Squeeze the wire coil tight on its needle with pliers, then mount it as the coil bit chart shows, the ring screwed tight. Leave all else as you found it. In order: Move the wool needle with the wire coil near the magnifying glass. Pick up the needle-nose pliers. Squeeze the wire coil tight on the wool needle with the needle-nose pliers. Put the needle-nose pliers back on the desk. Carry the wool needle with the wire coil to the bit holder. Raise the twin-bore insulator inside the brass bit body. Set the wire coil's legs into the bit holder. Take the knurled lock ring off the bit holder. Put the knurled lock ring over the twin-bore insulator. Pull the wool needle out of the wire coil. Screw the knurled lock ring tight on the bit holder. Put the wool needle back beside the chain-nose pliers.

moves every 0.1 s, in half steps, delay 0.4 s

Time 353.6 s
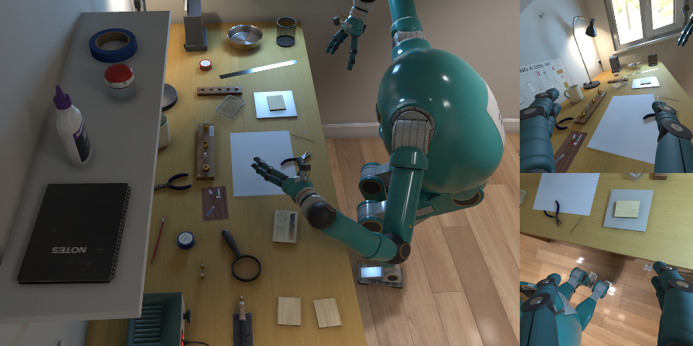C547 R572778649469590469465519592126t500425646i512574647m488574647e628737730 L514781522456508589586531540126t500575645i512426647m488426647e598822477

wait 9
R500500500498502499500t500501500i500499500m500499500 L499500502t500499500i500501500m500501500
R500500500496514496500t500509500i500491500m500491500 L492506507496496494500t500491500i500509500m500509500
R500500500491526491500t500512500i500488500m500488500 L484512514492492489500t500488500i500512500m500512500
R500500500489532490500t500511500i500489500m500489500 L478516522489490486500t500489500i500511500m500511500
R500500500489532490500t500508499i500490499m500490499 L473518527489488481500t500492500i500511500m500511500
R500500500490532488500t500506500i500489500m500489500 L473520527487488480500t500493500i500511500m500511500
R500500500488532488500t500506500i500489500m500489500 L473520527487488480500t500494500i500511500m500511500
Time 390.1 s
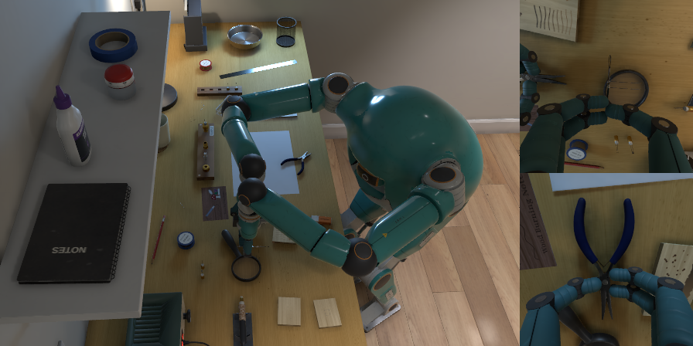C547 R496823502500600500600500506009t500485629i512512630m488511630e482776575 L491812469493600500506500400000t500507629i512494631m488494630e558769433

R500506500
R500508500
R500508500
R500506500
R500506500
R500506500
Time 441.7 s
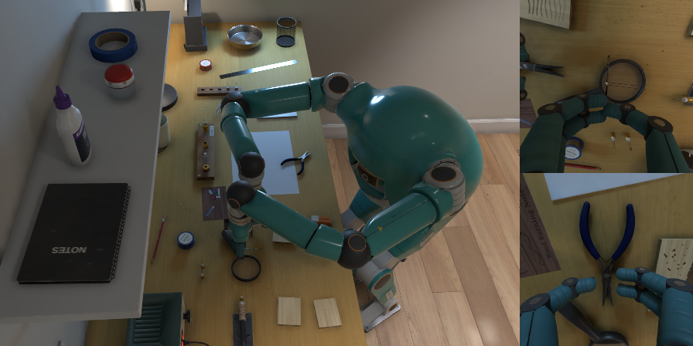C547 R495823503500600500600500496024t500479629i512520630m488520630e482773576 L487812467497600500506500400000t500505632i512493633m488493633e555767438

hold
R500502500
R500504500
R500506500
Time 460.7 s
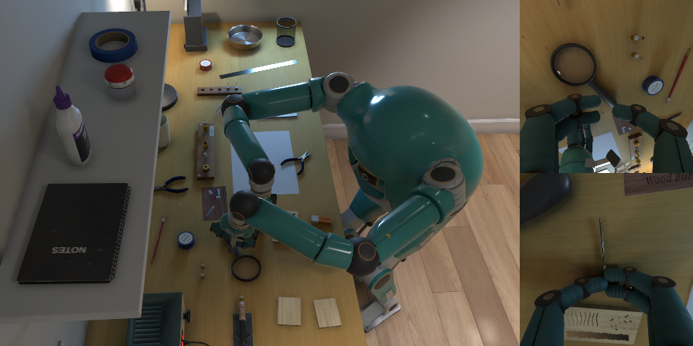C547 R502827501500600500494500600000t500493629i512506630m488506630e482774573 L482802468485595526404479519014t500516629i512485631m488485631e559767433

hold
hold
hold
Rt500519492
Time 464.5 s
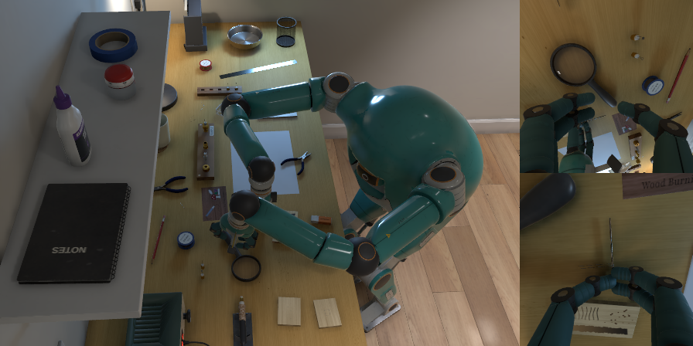C547 R502825501500600500494500600000t500504634i512514635m488514635e482772573 L482802468485595526404479519043t500530642i512470643m488470643e559767433

hold
R500498500 Lt500498500i500503500m500503500
R497490501 Lt500488500i500512500m500512500
R495476502 Lt500487500i500512500m500512500
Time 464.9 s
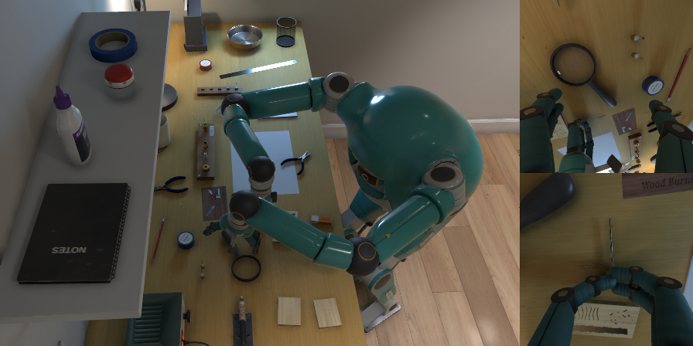C547 R502825501500600500494500600000t500504634i512514635m488514635e482772573 L482802468485595526404479519126t500573646i512428647m488428647e559767433

R486460506501496503500 Lt500489500i500511500m500511500
R478448514500494504500 Lt500493500i500511500m500511500
R465450525497486510500 Lt500495500i500511500m500511500
R454460540496478518500 Lt500495500i500511500m500511500
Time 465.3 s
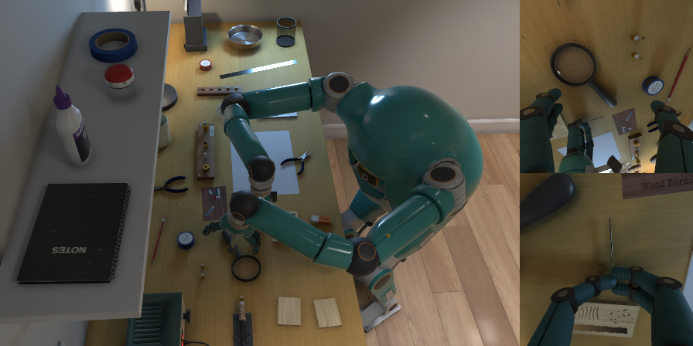C547 R502824501500600500494500600000t500504634i512514635m488514635e482772573 L482802468485595526404479519123t500571646i512431647m488431647e559767433

R448470546494476522500 Lt500494500i500511500m500511500
R448474546494474522500 Lt500493500i500511500m500511500
R448476546494474522500 Lt500492500i500511500m500511500
R450476547495474520500 Lt500491500i500512500m500512500
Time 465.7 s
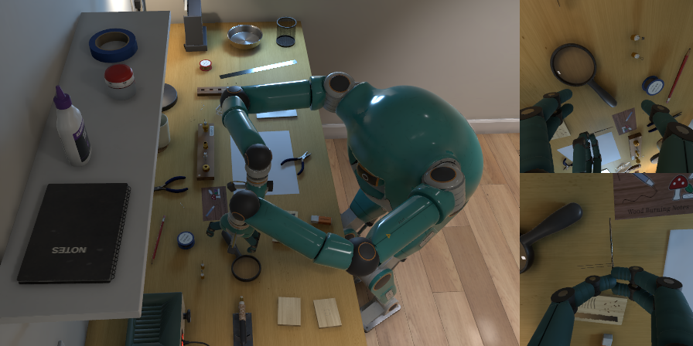C547 R497814504496600499488501599000t500504634i512514635m488514635e482767577 L482802468485595526404479519095t500559646i512446647m488446647e559767433

R453478546495476520500 Lt500491500i500512500m500512500
R456480541495478520500 Lt500491500i500512500m500512500
R462484532497480516500 Lt500491500i500513500m500513500
R469488527496484512500 Lt500489500i500512500m500512500
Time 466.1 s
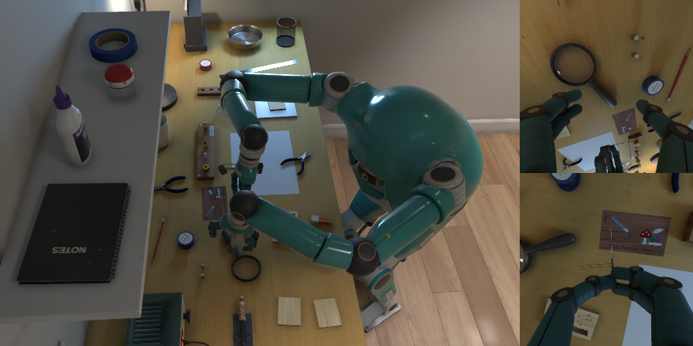C547 R485808513481598492469502595000t500504634i512514635m488514635e481762591 L482802468485595526404479519075t500551646i512459647m488459647e559767432

R480492517498490508500 Lt500488500i500506500m500506500
Lt500487500i500505500m500505500
R500500500 Lt500487500
Lt500494498i500507498m500507498
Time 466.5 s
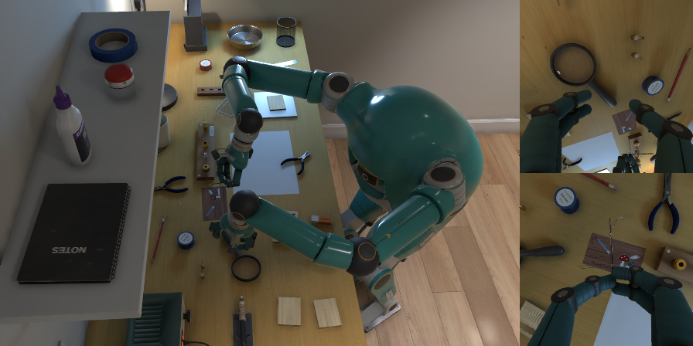C547 R476804522470594484453500588000t500504634i512514635m488514635e484760605 L482802468485595526404479519050t500540646i512473647m488473647e559767432

Lt500497499i500501499m500501499
Lt500497500i500499500m500499500 B500498494
B500493481
B500488465
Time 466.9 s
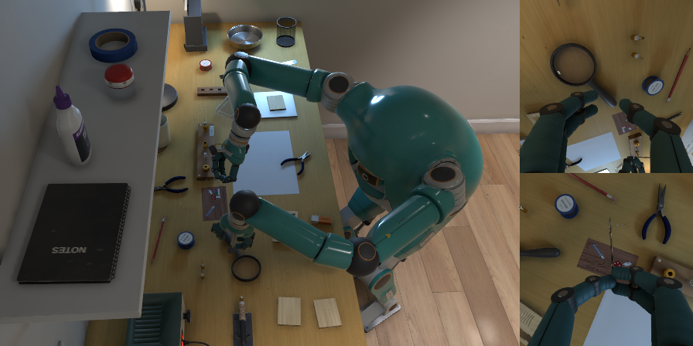C547 R473803524468593482449499586000t500504634i512514635m488514635e485759609 L482802468485595526404479519027t500525646i512481647m488481647e559767432

B499483451
B499479440
B498476432
B498475429
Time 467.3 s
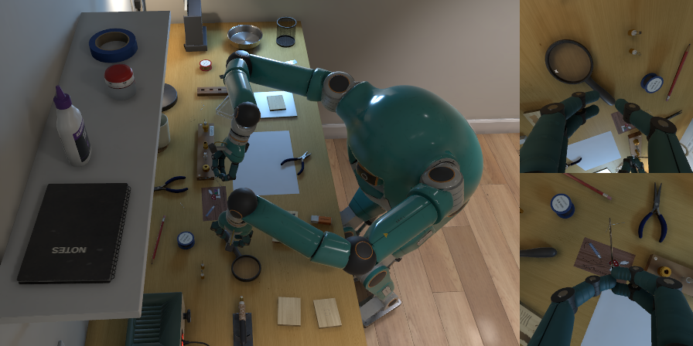C547 R472802528467593483451499587000t500504634i512514635m488514635e485759612 L479802472485595527405479522021t500520646i512482646m488482646e556767435

B499476430
B499477434
B499480442
B499484453
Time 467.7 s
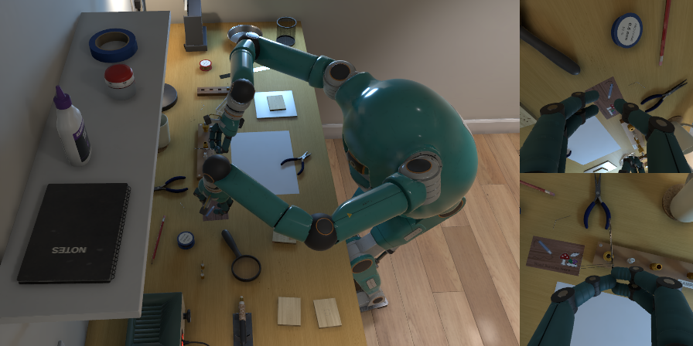C547 R467803561465593489467499594000t500504634i512514635m488514635e495759641 L464802504490595529410479538021t500519646i512482647m488482647e534767454

B499489467
B500494483
hold
hold
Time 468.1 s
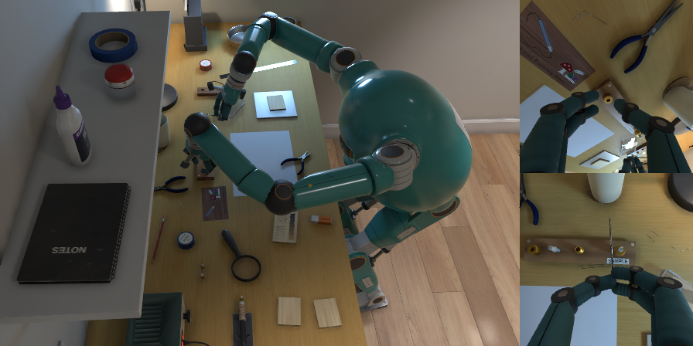C547 R468803599463593495486500599000t500504634i512514635m488514635e511759672 L454802544496595530419480555021t500519646i512482647m488482647e512767481

hold
hold
hold
hold
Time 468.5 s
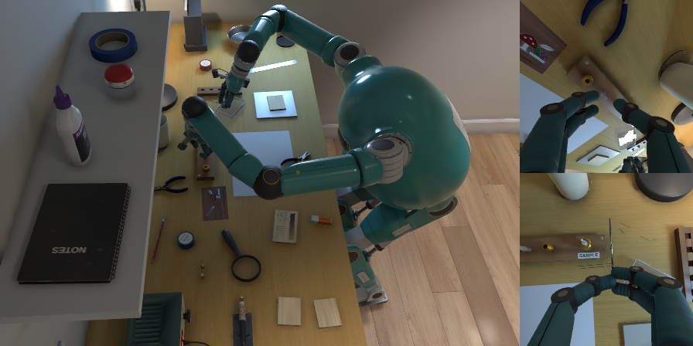C547 R470803611463593498493500600000t500504634i512514635m488514635e518759682 L453802557498595530423479560021t500519646i512482647m488482647e507767491

hold
L503514513
L506530525
L506542532
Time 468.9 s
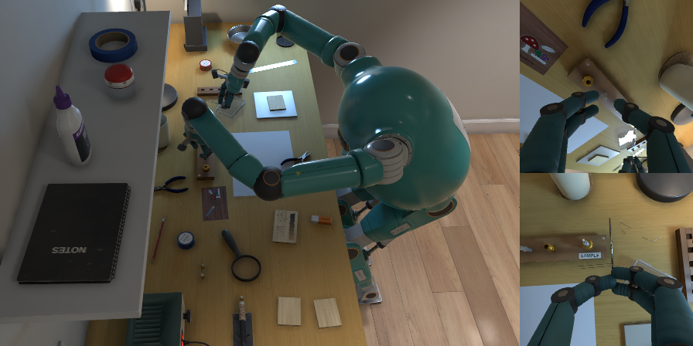C547 R470803610463593498493499600000t500504634i512514635m488514635e517759681 L453802557498595530423479560021t500519646i512482647m488482647e507767490

L505542527
L503536517502500501500
L501532507
L499526502
L499518502
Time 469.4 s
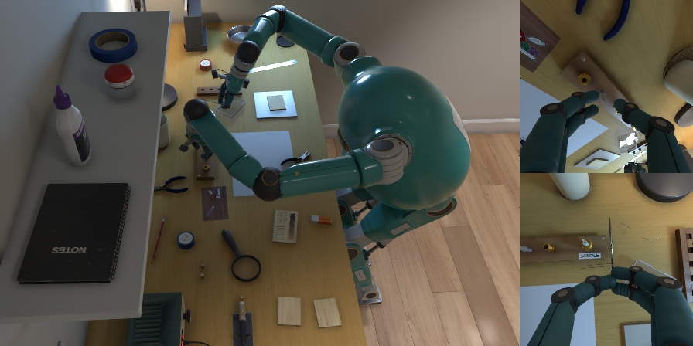C547 R470803610463593498493499600000t500504634i512514635m488514635e517759681 L454808561498595530422479560021t500519646i512482647m488482647e507770492

L500510500
hold
hold
hold
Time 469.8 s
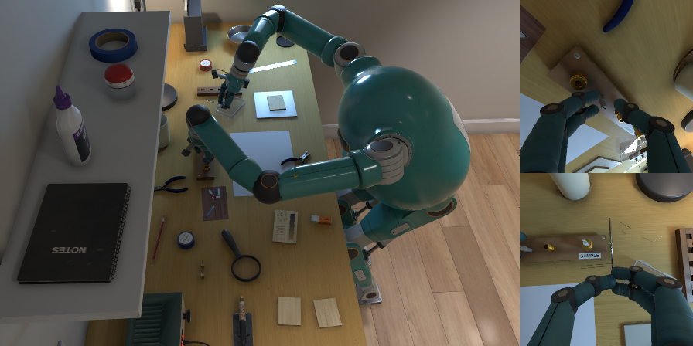C547 R470803610463593498493499600000t500504634i512514635m488514635e517759681 L454815563498595531423479560021t500519646i512482647m488482647e507774493

Lt500496500m500503500
hold
Lt500496500m500503500
Lt500496500m500503500
Lt500495499m500504499
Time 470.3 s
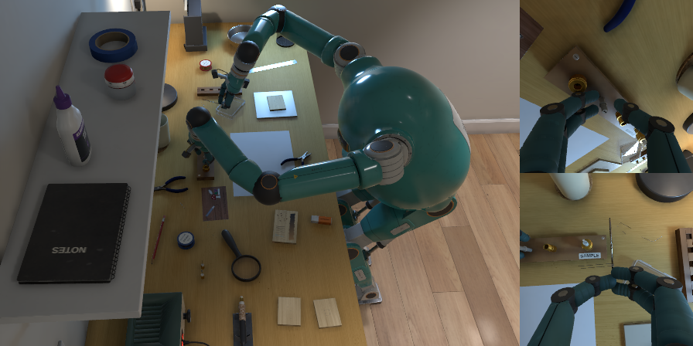C547 R470803610463593498493499600000t500504634i512514635m488514635e517759681 L454816563498595531423479560021t500519646i512482647m488482647e507775493

Lt500495499
Lt500495499m500504499
Lt500495499
Lt500495499m500503500
Lt500495499
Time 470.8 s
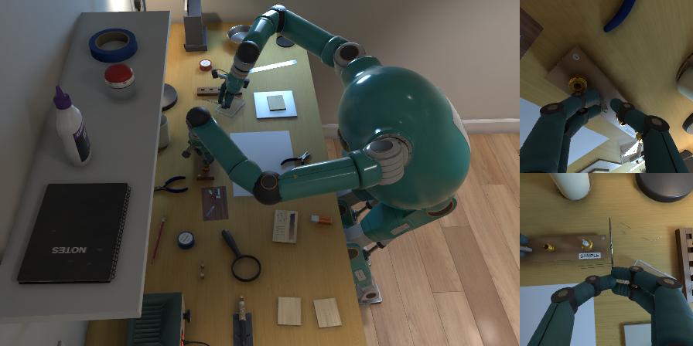C547 R470803610463593498493499600000t500504634i512514635m488514635e517759681 L454816563498595531423479560012t500513646i512482647m488486646e507775493

Lt500495499
L500500500t500495498
Lt500495498
L500496500
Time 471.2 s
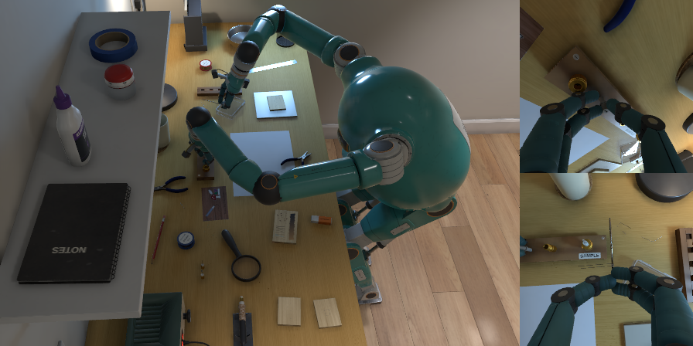C547 R470803610463593498493499600000t500504634i512514635m488514635e517759681 L454816563498595531423479560006t500508645i512482647m488488646e507775493

L500492500t500496498
L500486500
L500480500
L499472506
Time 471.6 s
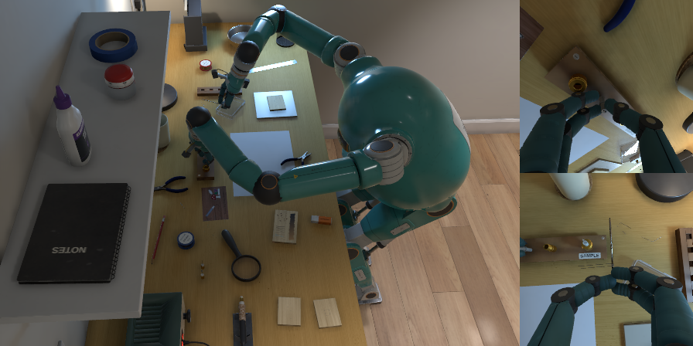C547 R470803610463593498493499600000t500504634i512514635m488514635e517759681 L454816563498595531423479560004t500506644i512482647m488487647e507775493

L498466517
L499468533
L499474547
L498488546
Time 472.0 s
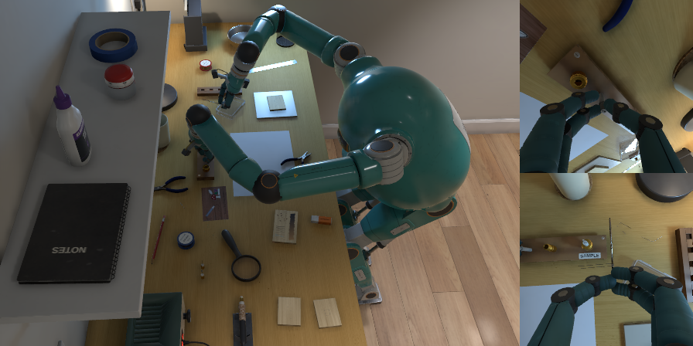C547 R470803610463593498493499600000t500504634i512514635m488514635e517759681 L455813563498595531423479560004t500505644i512482647m488487647e507773493

L497498538
L498502530
L500502522
L498502513
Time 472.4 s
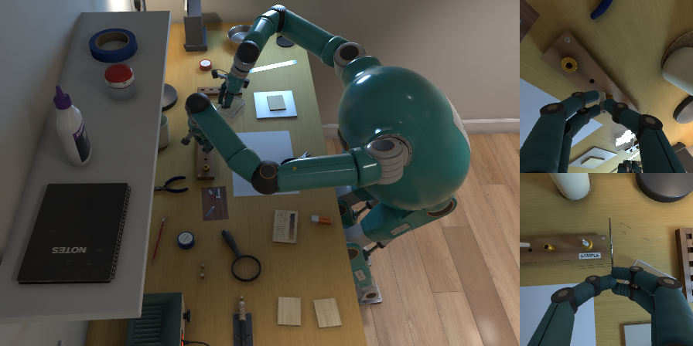C547 R470803610463593498493499600000t500504634i512514635m488514635e517759681 L454806570498595531422479559004t500505644i512482647m488486647e505769499

L498500504
hold
hold
L499502502498500490500
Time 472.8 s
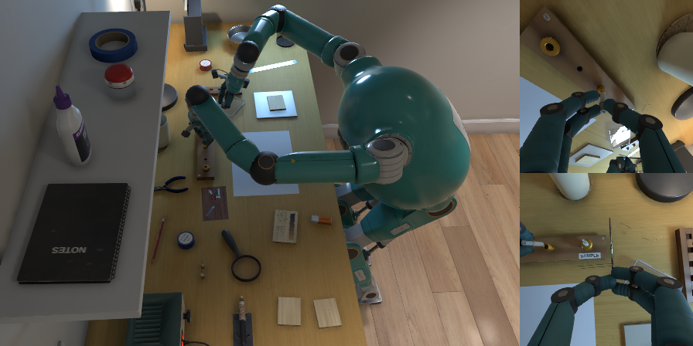C547 R470803610463593498493499600000t500504634i512514635m488514635e517759681 L454806576498595531423479560004t500505644i512482647m488486647e505768505

L496502503498500481500
L496502504498500477500
L495502502499500479500
L497502501500500487500
hold
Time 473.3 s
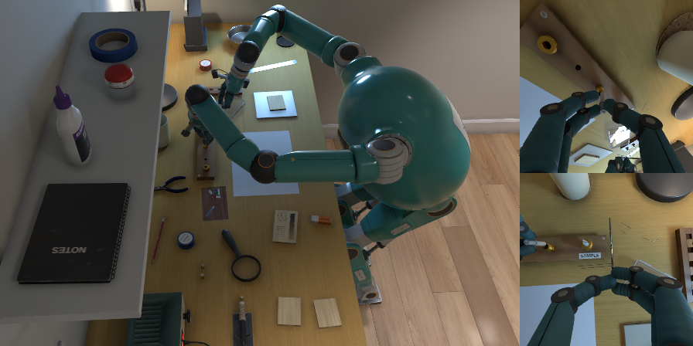C547 R470803610463593498493499600000t500504634i512514635m488514635e517759681 L453806577500595531422481560004t500505644i512482647m488486647e505767507

hold
hold
hold
L500502500499500497500
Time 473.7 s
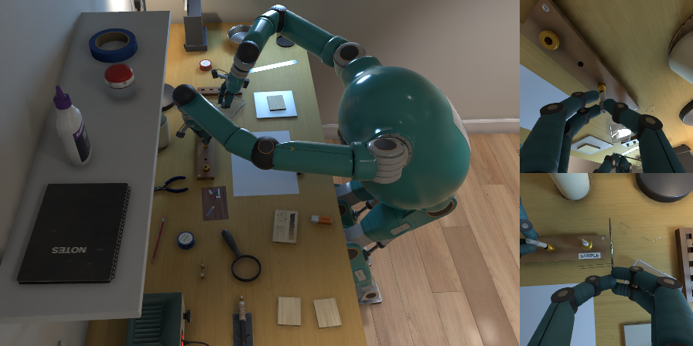C547 R470803610463593498493499600000t500504634i512514635m488514635e517759681 L453807578514594530420493560004t500505644i512482647m488486647e505765517

L501506498
L502508501
L500512500
L500512500
L500512500
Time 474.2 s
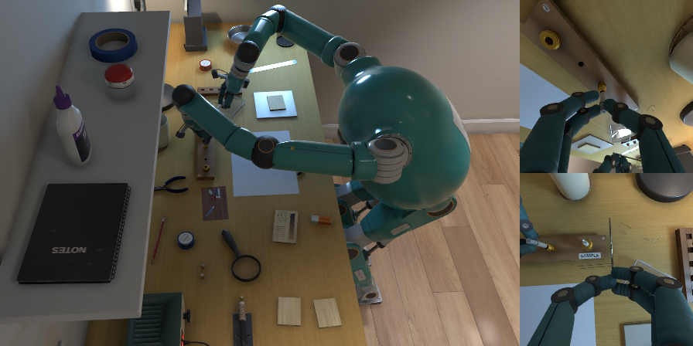C547 R470803610463593498493499600000t500504634i512514635m488514635e517759681 L453807577515594530420493560004t500505644i512482647m488486647e505765518

L500510500
L500512500
L500512500
L500512500
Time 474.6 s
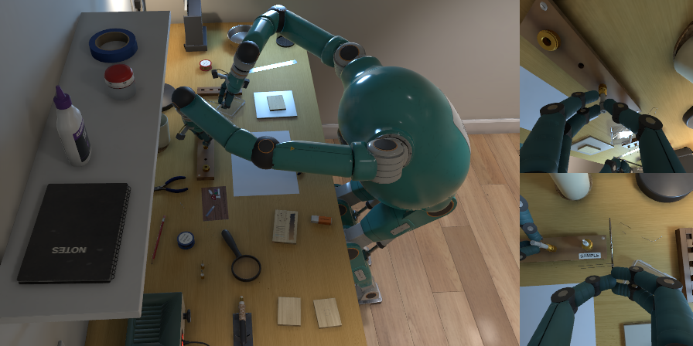C547 R470803610463593498493499600000t500504634i512514635m488514635e517759681 L453809577515594530420494560004t500505644i512482647m488486647e505766518

L500510500
L500510500
L500506500
hold
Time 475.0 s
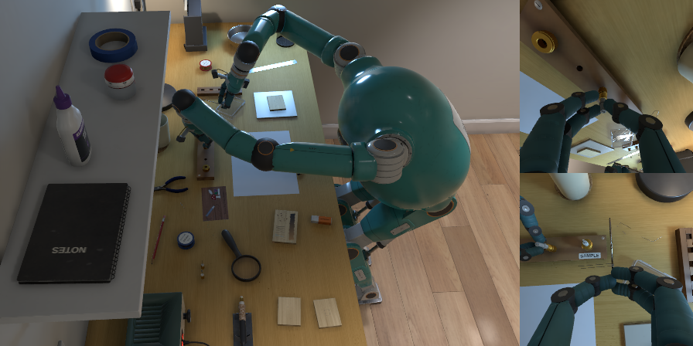C547 R470803610463593498493499600000t500504634i512514635m488514635e517759681 L453812577515594530420494560004t500505644i512482647m488486647e505767517

L500500500
hold
hold
hold
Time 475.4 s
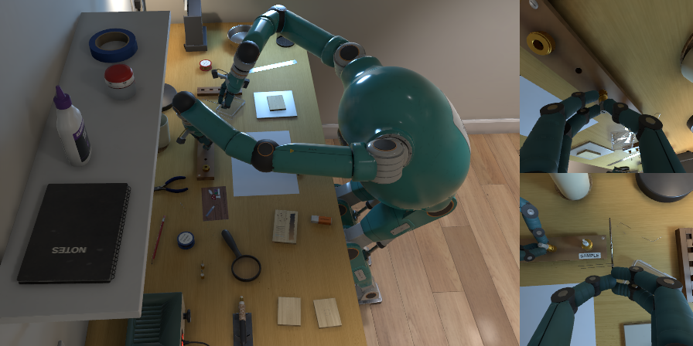C547 R470803610463593498493499600000t500504634i512514635m488514635e517759681 L453813577515594530420494560003t500504644i512482647m488486647e505768517

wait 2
Lt500503500i500497500m500497500
Lm500498500
Lm500498500
Lt500503500i500497500
Lt500504501i500497500
Lt500505501i500497500
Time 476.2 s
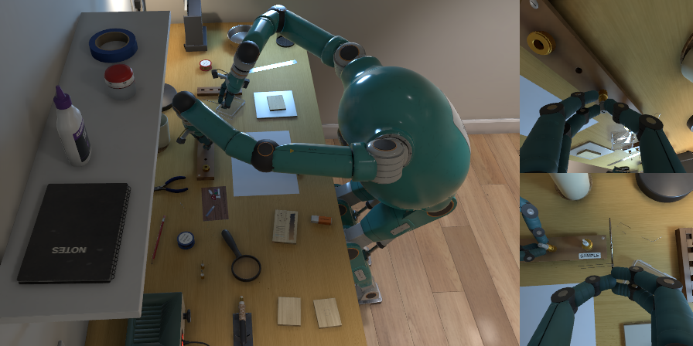C547 R470803610463593498493499600000t500504634i512514635m488514635e517759681 L453813577515594530420494560006t500506644i512480647m488485647e505768517

Lt500505501i500497500
Lt500505501i500497500m500500499
Lt500505501i500497500
Li500497500
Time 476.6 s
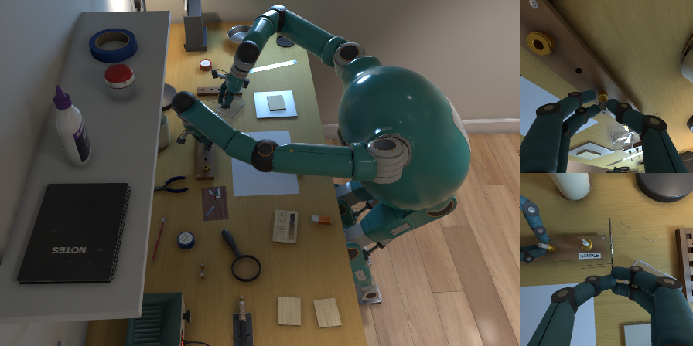C547 R470803610463593498493499600000t500504634i512514635m488514635e517759681 L453813577515594530420494560012t500510644i512477647m488484647e505768517

Li500496500
hold
L500498500t500507500i500505500m500493500
L500488500t500509500i500504500m500491500
L499474497500498500500i500504500
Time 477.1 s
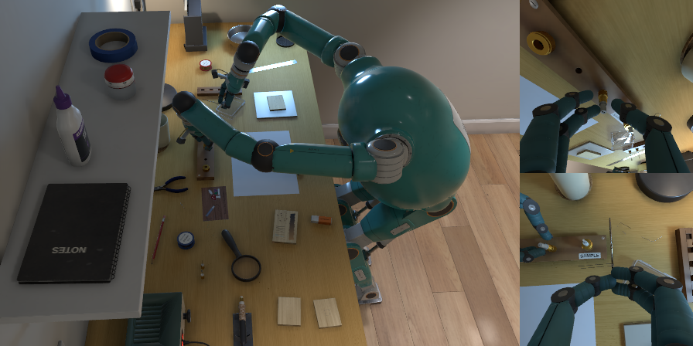C547 R470803610463593498493499600000t500504634i512514635m488514635e517759681 L453813577515594530420494560021t500517645i512472647m488484646e505768517

L504466487496482500500
L511464474491462500500
L514474462488444501500
L517486457488432501500
L518494455486428502500
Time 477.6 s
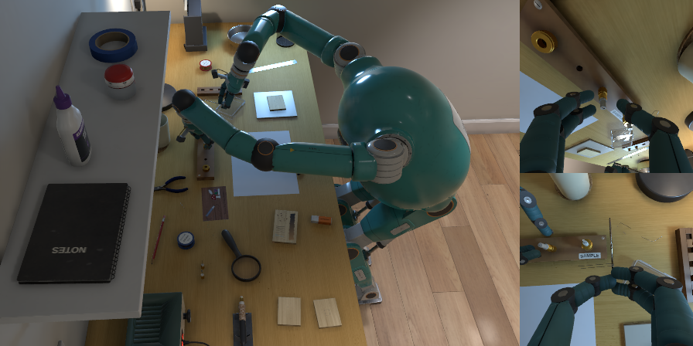C547 R470803610463593498493499600000t500504634i512514635m488514635e517759681 L453810577515594530420494559031t500524645i512475647m488477646e505767517

L516494454486426502500
L515496456486426502500
L515498456487428500500
L513498460487428500500
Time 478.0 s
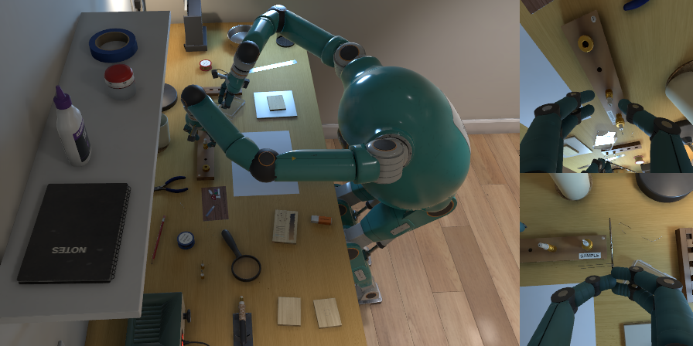C547 R470803610463593498493499600000t500504634i512514635m488514635e517759681 L456805570503597526404496526033t500526645i512476647m488475646e505766504

L511500463487426498500
L505504471491426496500
L501510480496426494500
L496514489499426493500
